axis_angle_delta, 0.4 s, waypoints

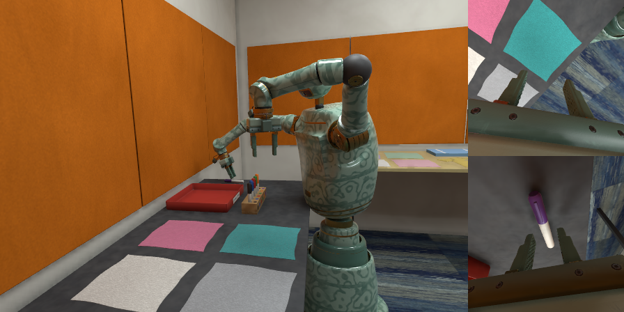R 413 -567 43, -34 18 -92, -48 -88 1, 36. L 431 274 320, -1 -2 -100, -100 0 1, 60. Base. Camera 707 1296 493, -16 -97 -17, -98 17 -5

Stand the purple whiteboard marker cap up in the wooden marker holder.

right position: 0.0 -0.1 -1.6; rotation: -0.23 -0.62 0.75 0.2
left position: 0.0 0.0 0.0
base: 0.0 0.0 0.0
